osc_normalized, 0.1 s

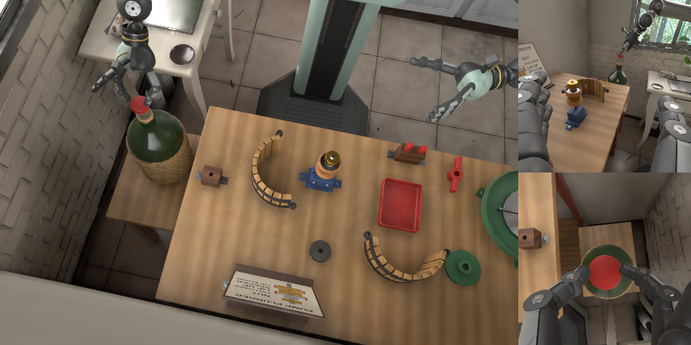R 478 -511 182, 54 -3 -84, -5 -100 0, 34, tips 0 -26 145, 23 103 129, 0 25 146, -23 103 129. L 364 184 281, 33 -94 -7, -94 -33 -3, 126, tips 0 76 145, 23 -74 147, 0 -74 147, -23 -74 147. Camera 950 -135 1089, -34 -3 -94, -19 98 3

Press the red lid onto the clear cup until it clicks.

[0.000, 0.000, 0.000, 0.000, 0.000, 0.000, 0.12, 0.000, -0.016, 0.000, 0.000, 0.000, 0.000, 0.000, 0.016, 0.000, 0.000, 0.000, 0.000, 0.000, 0.000, 0.000, 0.000, 0.000, 0.000, -1.00, 0.000, 0.000, 0.000, 0.000, 0.000, 0.000, 0.000, 0.000, 0.000, 0.000, 0.000, 0.000]
